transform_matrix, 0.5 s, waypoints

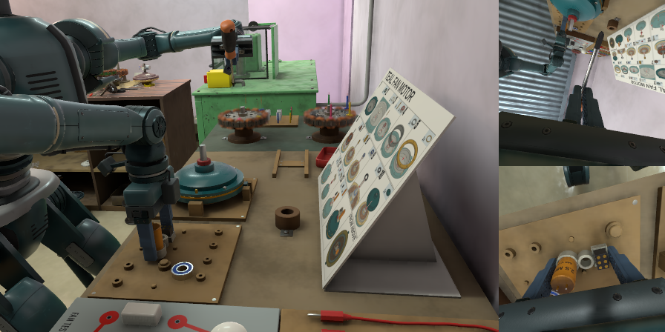R 354 -166 17, 1 0 -100, 0 100 0, 77. L 418 282 271, 13 -96 -26, 99 14 -1, 5. Base. Camera 616 -746 386, -15 92 -36, 99 14 -5
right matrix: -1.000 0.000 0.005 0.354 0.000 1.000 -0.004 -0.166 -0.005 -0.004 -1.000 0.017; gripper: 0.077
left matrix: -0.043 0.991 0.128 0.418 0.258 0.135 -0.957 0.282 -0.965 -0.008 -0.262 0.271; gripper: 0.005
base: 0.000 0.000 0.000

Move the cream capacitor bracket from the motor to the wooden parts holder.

right matrix: -1.000 0.001 0.005 0.354 0.001 1.000 -0.003 -0.166 -0.005 -0.003 -1.000 0.019; gripper: 0.090
left matrix: -0.043 0.991 0.128 0.418 0.257 0.135 -0.957 0.282 -0.965 -0.008 -0.261 0.271; gripper: 0.000
